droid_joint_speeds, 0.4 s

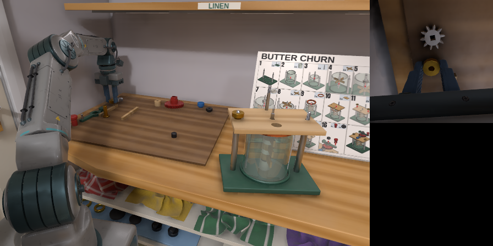R joints -30 52 -35 53 27 81 10, 697 176 30, 0 -1 -100, -11 -99 1, 27. Torso joints 393. Base. Camera -259 -333 390, 89 17 -42, 19 -98 0

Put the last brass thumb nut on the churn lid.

[0.03, -0.01, 0.00, -0.12, -0.02, 0.12, 0.03, 1.00, 0.000, 0.000, 0.000, 0.000]
